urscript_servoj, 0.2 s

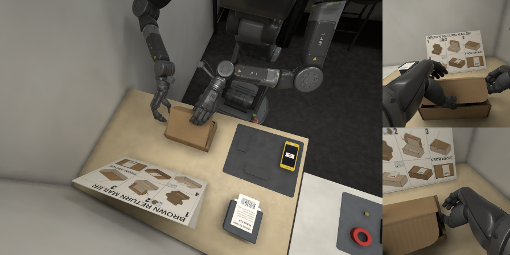R joints 50 45 -77 95 16 -43 111, 552 -166 882, 26 50 -82, 91 -42 3, 19, tips 16 31 124, 21 65 125, 4 64 125, -13 64 121, -27 67 109. L joints 37 16 -72 100 -26 -71 112, 503 -39 936, 54 -41 -74, -83 -39 -40, 64, tips 16 -6 124, 21 -86 125, 4 -85 125, -12 -86 122, -26 -86 110. Torso joints 385. Base. Camera 764 217 1637, -27 -31 -91, -50 86 -14
servoj([0.8709, 0.7875, -1.3430, 1.6506, 0.2757, -0.7479, 1.9295]) # right
rq_move(206) # right
set_thumb([0.016, 0.031, 0.124]) # right
set_index([0.021, 0.065, 0.125]) # right
set_middle([0.004, 0.064, 0.125]) # right
set_ring([-0.013, 0.064, 0.121]) # right
set_little([-0.027, 0.067, 0.109]) # right
servoj([0.6414, 0.2846, -1.2573, 1.7456, -0.4533, -1.2358, 1.9492]) # left
rq_move(84) # left
set_thumb([0.016, -0.006, 0.124]) # left
set_index([0.021, -0.086, 0.125]) # left
set_middle([0.004, -0.085, 0.125]) # left
set_ring([-0.012, -0.086, 0.122]) # left
set_little([-0.026, -0.086, 0.110]) # left
set_torso([0.385])
set_base([0.000, 0.000, 0.0000])

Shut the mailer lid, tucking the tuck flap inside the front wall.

servoj([0.8593, 0.7765, -1.3434, 1.6389, 0.2566, -0.7480, 1.9392]) # right
rq_move(191) # right
set_thumb([0.012, 0.025, 0.125]) # right
set_index([0.021, 0.064, 0.125]) # right
set_little([-0.027, 0.066, 0.109]) # right
servoj([0.6303, 0.2820, -1.2709, 1.6980, -0.5192, -1.1965, 1.9873]) # left
rq_move(94) # left
set_thumb([0.013, -0.010, 0.125]) # left
set_index([0.021, -0.086, 0.124]) # left
set_middle([0.004, -0.086, 0.125]) # left
set_little([-0.027, -0.089, 0.109]) # left
set_base([0.000, 0.000, -0.0004])
